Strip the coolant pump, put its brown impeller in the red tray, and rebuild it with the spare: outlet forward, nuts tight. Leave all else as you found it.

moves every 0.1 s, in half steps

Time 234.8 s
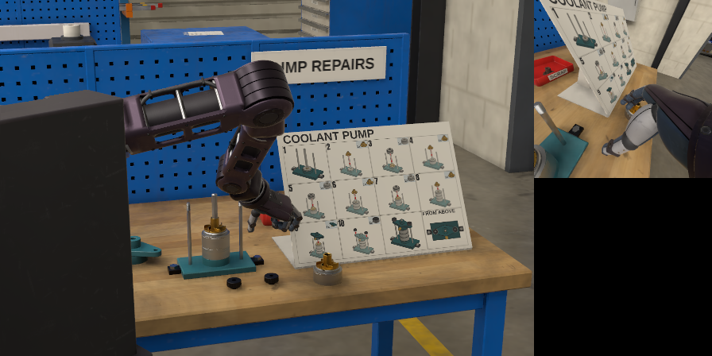C518 R503650640487588546597500526070t513498604i520581606m505580605r491534555l482533550e496566566

R595536479503500501500
R595536479
R589534480e510546476
R582532484502502499500e508546485
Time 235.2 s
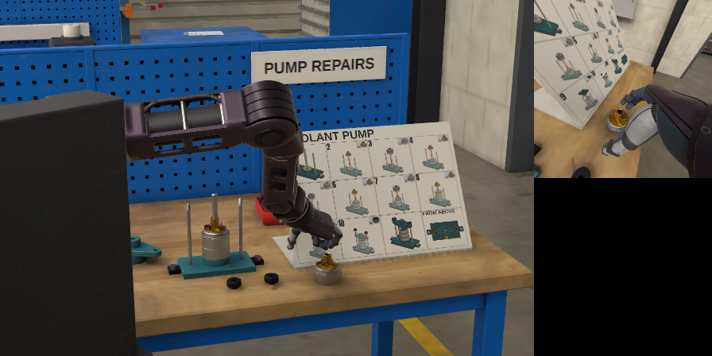C518 R523658635486587547597501526070t513498604i520581606m505580605r491534555l482533550e498573560

R565526486
R543516491
R522506495
R508502498
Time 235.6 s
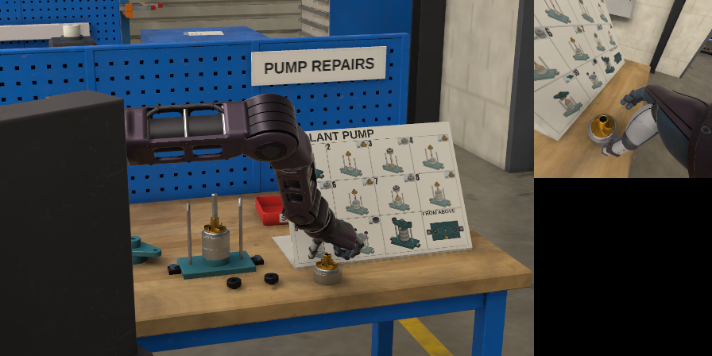C518 R532661634487587548597500526070t513498604i520581606m505580605r491534555l482533550e498578559

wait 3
R497498499
hold
hold
R497508504
R497518511e501528506
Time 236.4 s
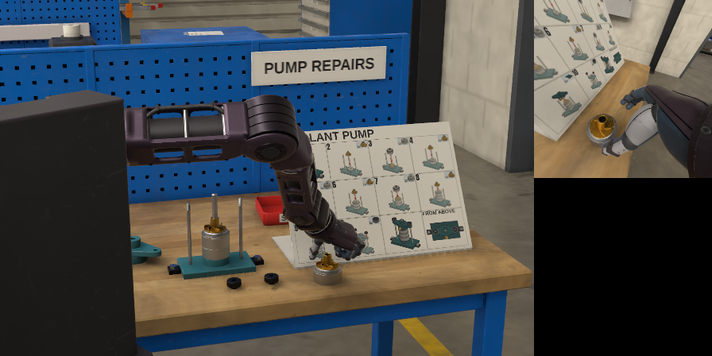C518 R532661634487587548597500525070t513498604i520581606m505580605r491534555l482533550e498579560

R494532519
R491542525
R490542524
R491534521t500506500i500497500m500495500e495546512
